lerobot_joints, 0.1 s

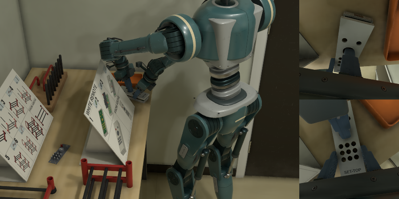R joints 47 -5 -96 74 20 -67 72, 405 143 31, 46 18 -87, 38 -93 1, 51. L joints 67 27 -102 66 97 -70 59, 450 160 37, -29 -12 -95, 38 -92 0, 0. Torso joints 482. Base. Camera -1093 1237 1272, 65 -51 -57, -61 -79 0
{"right_j1.pos": 47.1, "right_j2.pos": -4.8, "right_j3.pos": -95.9, "right_j4.pos": 73.8, "right_j5.pos": 20.2, "right_j6.pos": -67.0, "right_j7.pos": 72.0, "right_grip.pos": 46, "left_j1.pos": 66.8, "left_j2.pos": 27.2, "left_j3.pos": -102.3, "left_j4.pos": 66.1, "left_j5.pos": 96.9, "left_j6.pos": -69.5, "left_j7.pos": 58.9, "left_grip.pos": 0, "t1.pos": 482.2, "forward.pos": 0.0, "left.pos": 0.0, "turn_left.pos": 0.0}

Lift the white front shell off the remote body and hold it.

{"right_j1.pos": 47.3, "right_j2.pos": -4.5, "right_j3.pos": -95.8, "right_j4.pos": 74.8, "right_j5.pos": 19.5, "right_j6.pos": -67.6, "right_j7.pos": 72.5, "right_grip.pos": 38, "left_j1.pos": 68.1, "left_j2.pos": 28.0, "left_j3.pos": -104.0, "left_j4.pos": 68.1, "left_j5.pos": 97.7, "left_j6.pos": -68.6, "left_j7.pos": 59.8, "left_grip.pos": 0, "t1.pos": 481.4, "forward.pos": 0.0, "left.pos": 0.0, "turn_left.pos": 0.0}
